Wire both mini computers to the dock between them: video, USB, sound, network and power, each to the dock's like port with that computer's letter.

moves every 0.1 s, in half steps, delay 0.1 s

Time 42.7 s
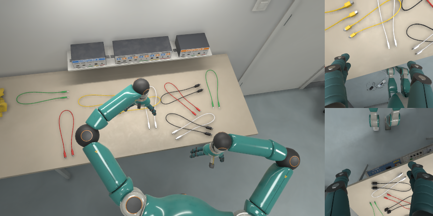C562 R586782334501600500402501518126t500425646i512574647m488574647e659736321 L504781392499600501598501482126t500575645i512426647m488426647e453735339

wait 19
E490505
E465517
E434532
E411542
E409543
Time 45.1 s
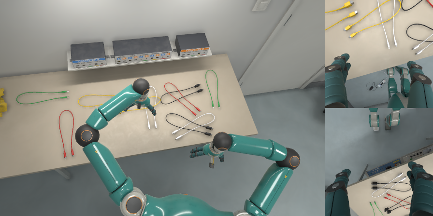C562 R586782334501600500402501518126t500425646i512574647m488574647e659736321 L504781392499600501598501482126t500575645i512426647m488426647e453735339

E428534
hold
hold
hold
hold
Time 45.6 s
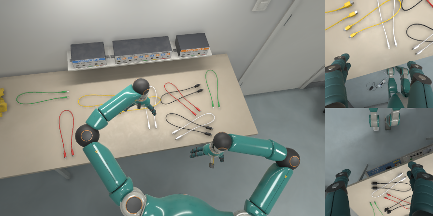C562 R586782334501600500402501518126t500425646i512574647m488574647e659736321 L504781392499600501598501482126t500575645i512426647m488426647e453735339

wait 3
B501501501
B504504503
B509509507
B514514512
B519518516
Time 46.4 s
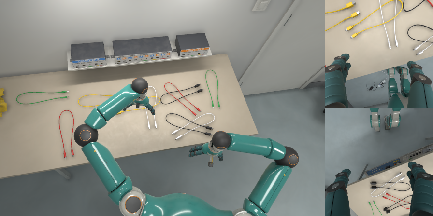C562 R583782337500600500401500516126t500425646i512574647m488574647e655736327 L500780394499600501599501484126t500575645i512426647m488426647e448735341

B524522519
B528526521
B531530525
B533533527
B536535529
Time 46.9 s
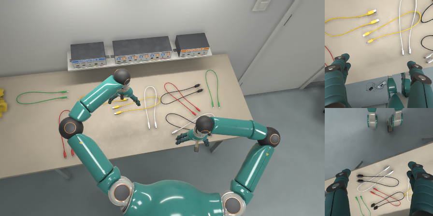C562 R567782353500600500400500509126t500425646i512574647m488574647e640736347 L480781404499600501600501491126t500575645i512426647m488426647e433735347

B537537530
B538538532
B538538532
B538538531
B538537530
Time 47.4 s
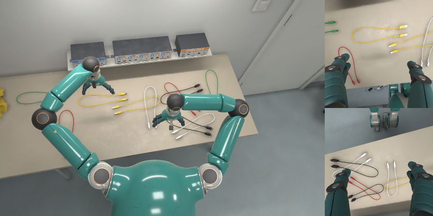C562 R533782380501600500400501496126t500425646i512574647m488574647e604736386 L441781419499600501600501504126t500575645i512426647m488426647e399735357

B536535529
B533533528
B530530525
B527526522
B524522519
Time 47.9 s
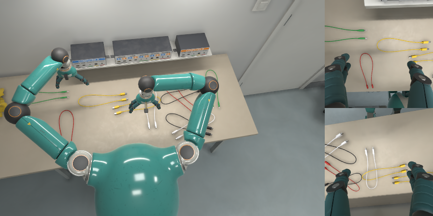C562 R504782398501600500401501486126t500425646i512574647m488574647e575736411 L408781427499600500599500514126t500575645i512426647m488426647e374735361

B519518515
B514514511
B509509508
B505504504
hold
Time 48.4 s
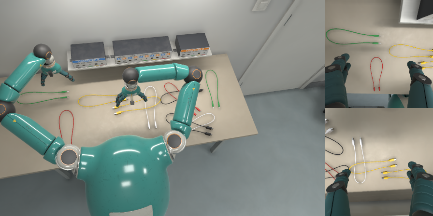C562 R491782405501600500402501481126t500425646i512574647m488574647e564736419 L394781430500600500598500519126t500575645i512426647m488426647e365735362

hold
hold
hold
hold
hold
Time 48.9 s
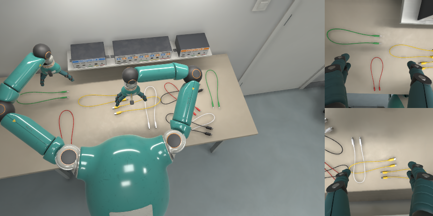C562 R491782405501600500402501481126t500425646i512574647m488574647e564736419 L394781430499600500598501519126t500575645i512426647m488426647e365735362

hold
R501506504500508500500t500506500i500494500m500494500 L514506501502492498500t500494500i500506500m500506500
R504512509502518498500t500512500i500488500m500488500 L535514501503480494500t500488500i500512500m500512500
R509522518503530496500t500511500i500489500m500489500 L561524502505466493500t500489500i500512500m500512500
R512530525505542495500t500509499i500490499m500490499 L582534506506452491500t500490500i500511500m500511500
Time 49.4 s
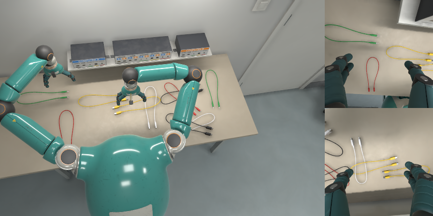C562 R492784407502600501400502494110t500436646i512563647m488563647e564736420 L401784430502600503594497533111t500565646i512437647m488437647e365736363

R513534529507550495500t500507500i500489500m500489500 L596544508504444491500t500493500i500511500m500511500
R514536531507552495500t500506500i500489500m500489500 L602552509502440490500t500494500i500511500m500511500e527500540
R514538531507552495500t500506500i500488500m500488500 L601554513499442494500t500495500i500511500m500511500e539496550
R515538529509554494500t500507499i500489497m500489497 L602556518495442495500t500494499i500511497m500511497
R515538529511554494500t500507500i500489493m500489493 L602558522491442494500t500493500i500511493m500511493
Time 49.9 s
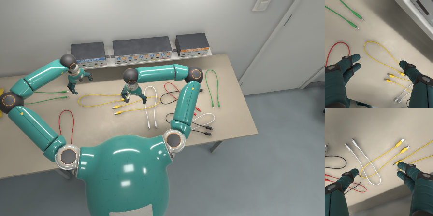C562 R496794415509599506410506542083t500446646i512546646m488546646e566739420 L429798434506600506564491576084t500555646i512454646m488454646e374736375

R512538531511552496500t500508500i500487486m500487486 L599558523489440494500t500492500i500512487m500512487
R512538531511550496500t500509498i500488487m500488487e500504502 L595554524487442491500t500491498i500512487m500512487
R514538531513552496500t500509494i500489491m500489491 L595552524484442489500t500491494i500511491m500511491
R514538531515552497500t500509490i500490496m500490496 L593548526482442486500t500491491i500510496m500510496
R514540531515552497500t500511487i500494499m500494499 L588546527483442484500t500490488i500509499m500509499
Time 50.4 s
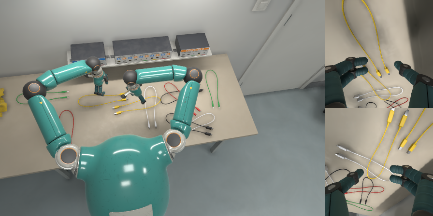C562 R500805424517598511441501581050t500460640i512527631m488527631e565741421 L456812440513599497514501599051t500541640i512472631m488472631e392743393

R512536531515548497500t500511490i500495500m500495500 L581540524483446482500t500489489i500506499m500506499
R513534527515546497500t500509494i500495500m500495500 L573534520483450482500t500491493i500506500m500506500e545530529
R510526520513534498500t500506498i500495500m500495500 L554524516486464487500t500493497i500504500m500504500e533518517
R506518513508522500500t500505499 L535516511492478490500t500494499e522516512
R501508506504510499500t500505500 L518508503497488495500t500495500
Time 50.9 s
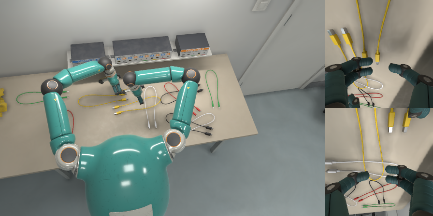C562 R503813431524596515474492596029t500473629i512520631m488520631e564745422 L473821445528596492476515596029t500527629i512481631m488481631e403750399

Rt500505499i500499499m500499499 Li500501499m500501499
Rt500509497i500495498m500495498 Lt500493498i500505498m500505498
Rt500501500i500499500m500499500 Lt500499500i500501500m500501500
Rt500505498i500495498m500495498 Lt500494497i500504498m500504498
Rt500499502i500502501m500502501 L499510496500502500500t500499501i500498501m500498501
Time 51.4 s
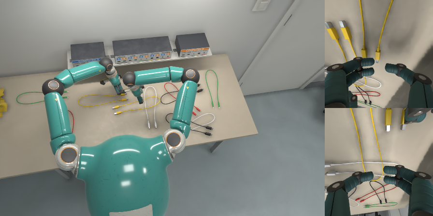C562 R503814431525596515475491596019t500480628i512516630m488516630e563745423 L474821445529595492474516595020t500521628i512484630m488484630e403751399

L500522490500504500500
L498534487
L500540488
L500536492
L500522498500502500500
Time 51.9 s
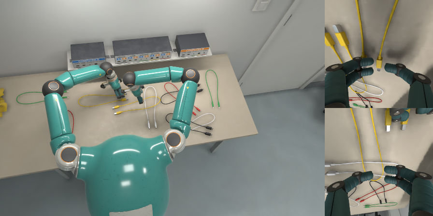C562 R503814431525596515475491596021t500480630i512518630m488518630e563745423 L474829443529595492476516596021t500520629i512482631m488482631e402754400

L500510500
hold
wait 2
L500504500
L500510500
L500512500
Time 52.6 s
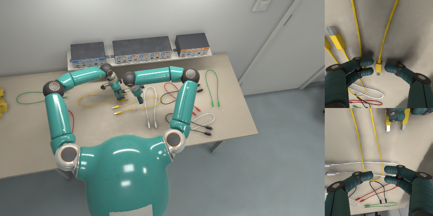C562 R503814431525596515475491596021t500480630i512518630m488518630e563745423 L474831442529595491476516596021t500520629i512482631m488482631e403756400

L500512500
L500512500
L500500500
L500498498
Lt500502502
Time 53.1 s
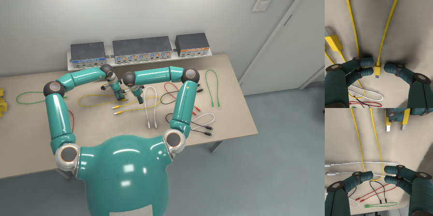C562 R503814431525596515475491596021t500480630i512518630m488518630e563745423 L474833443529595492476515596020t500519628i512482631m488482631e403756400

hold
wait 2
L500500500t500496501i500504500m500504500
L500498500t500495500i500505500m500505500
Lt500495500i500505500m500505500
Lt500496500i500505500m500505500
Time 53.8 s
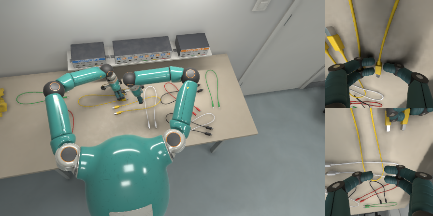C562 R503814431525596515475491596021t500480630i512518630m488518630e563745423 L474832442529595491476516596014t500516630i512485631m488485631e403756400

Lt500497500i500505500m500505500
Lt500501500i500505500m500501500
Li500505500
Lt500500499i500500499m500501499
Lt500489494i500506496m500509496
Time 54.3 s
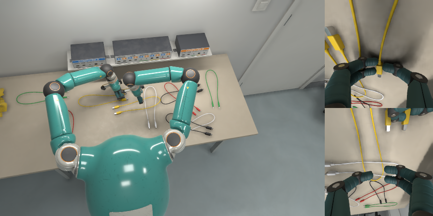C562 R503814431525596515475491596021t500480630i512518630m488518630e563745423 L474832442529595491476516596009t500516630i512491631m488488631e403756400

Lt500480486i500513491m500516490
Lt500475481i500519487m500521486
Lt500476480i500519487m500521486
Lt500475480
Li500520486m500522486
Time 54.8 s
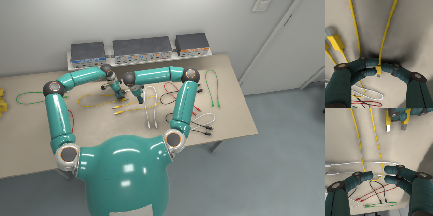C562 R503814431525596515475491596021t500480630i512518630m488518630e563745423 L474832443529595492476516596006t500513630i512492630m488489630e403756400

Lt500475479
L500494500
L500486500
L500466500
R498500500 L492450498
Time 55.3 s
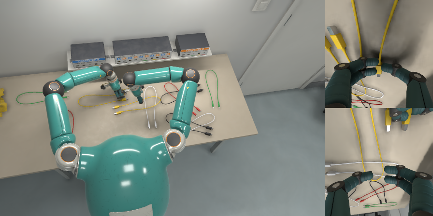C562 R503814431525596515475491596021t500480630i512518630m488518630e563745423 L474830442529595491476516596005t500513630i512492630m488489631e403755400

R490502500 L472444497498500498500
R477504502498500500500 L448448494
R458508506494500499500 L421460489498500498500
R444512507492500498500 L399468487498500498500
R433512508494500499500 L389472485
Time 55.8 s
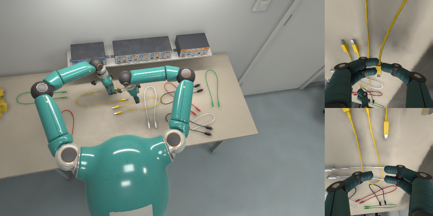C562 R496815432525596512475494597021t500480630i512518630m488518630e558746424 L460816441530595491476517596005t500513630i512492630m488489631e393749394

R431512507494500499500 L389474483
R433514508492500498500 L394478482e439484446
R438514506494500499500 L401478485502500502500
R454508505496500499500 L427482490
R471504503 L452488493501500504500
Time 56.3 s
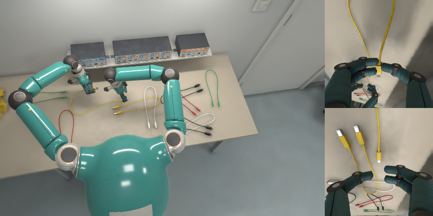C562 R478818433527596506475501597021t500480630i512518630m488518630e537751426 L430809436530595491476516596005t500513630i512492630m488489631e373745378

R487502502 L478496496
R496502501500500500500
hold
hold
R500508500496500499500
